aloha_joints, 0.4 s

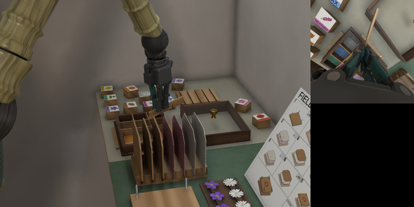R joints 141 -1 5 110 -7 -29 17, 715 -177 90, 4 -3 -100, -11 -99 2, 3. Torso joints 633. Base. Camera -394 -1237 832, 64 63 -43, 69 -73 -4
[2.461, -0.024, 0.082, 1.915, -0.128, -0.508, 0.295, 0.03, 0.633, 0.000, 0.000, 0.000]

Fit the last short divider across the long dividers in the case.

[2.568, -0.099, 0.029, 2.157, 0.052, -0.360, 0.542, 0.00, 0.633, 0.000, 0.000, 0.000]
